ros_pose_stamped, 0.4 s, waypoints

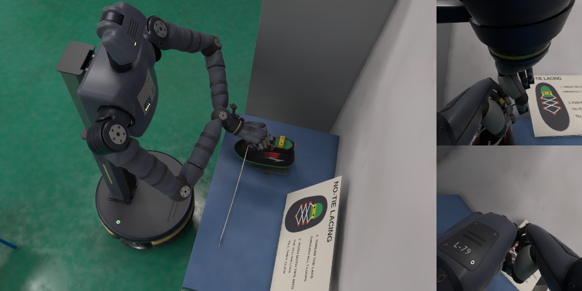R 563 12 169, 48 -31 -82, 88 11 47, 4, tips 18 33 106, 18 61 108, 6 44 73, -10 41 63, -22 40 58. L 569 33 159, 69 -59 -41, -65 -25 -72, 0, tips 18 -37 106, 19 -52 108, 6 -45 63, -10 -42 56, -22 -42 51. Base. Camera 519 -818 1637, -8 48 -87, 97 23 4
right_pose: {position: {x: 0.5634, y: 0.0123, z: 0.1691}, orientation: {x: 0.665, y: 0.684, z: 0.056, w: 0.294}}
right_gripper: {position: 0.0041}
right_thumb: {thumb_x: 0.0177, thumb_y: 0.0334, thumb_z: 0.1063}
right_index: {index_x: 0.0181, index_y: 0.0614, index_z: 0.1080}
right_middle: {middle_x: 0.0060, middle_y: 0.0435, middle_z: 0.0731}
right_ring: {ring_x: -0.0098, ring_y: 0.0414, ring_z: 0.0634}
right_little: {little_x: -0.0218, little_y: 0.0397, little_z: 0.0577}
left_pose: {position: {x: 0.5689, y: 0.0328, z: 0.1591}, orientation: {x: -0.578, y: 0.610, z: -0.539, w: 0.055}}
left_gripper: {position: 0.0000}
left_thumb: {thumb_x: 0.0177, thumb_y: -0.0373, thumb_z: 0.1061}
left_index: {index_x: 0.0190, index_y: -0.0525, index_z: 0.1081}
left_middle: {middle_x: 0.0061, middle_y: -0.0447, middle_z: 0.0631}
left_ring: {ring_x: -0.0100, ring_y: -0.0422, ring_z: 0.0560}
left_little: {little_x: -0.0219, little_y: -0.0418, little_z: 0.0511}
base: {forward: 0.0000, left: 0.0000, turn_left: 0.000}

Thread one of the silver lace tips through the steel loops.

right_pose: {position: {x: 0.5621, y: -0.0136, z: 0.1759}, orientation: {x: 0.672, y: 0.683, z: 0.085, w: 0.273}}
right_gripper: {position: 0.0040}
right_thumb: {thumb_x: 0.0178, thumb_y: 0.0326, thumb_z: 0.1063}
right_index: {index_x: 0.0181, index_y: 0.0612, index_z: 0.1079}
right_middle: {middle_x: 0.0060, middle_y: 0.0437, middle_z: 0.0742}
right_ring: {ring_x: -0.0098, ring_y: 0.0401, ring_z: 0.0654}
right_little: {little_x: -0.0209, little_y: 0.0394, little_z: 0.0587}
left_pose: {position: {x: 0.5686, y: 0.0325, z: 0.1620}, orientation: {x: -0.586, y: 0.600, z: -0.542, w: 0.052}}
left_gripper: {position: 0.0001}
left_thumb: {thumb_x: 0.0184, thumb_y: -0.0423, thumb_z: 0.1039}
left_index: {index_x: 0.0199, index_y: -0.0472, index_z: 0.1049}
left_middle: {middle_x: 0.0061, middle_y: -0.0448, middle_z: 0.0631}
left_ring: {ring_x: -0.0105, ring_y: -0.0417, ring_z: 0.0567}
left_little: {little_x: -0.0214, little_y: -0.0412, little_z: 0.0518}
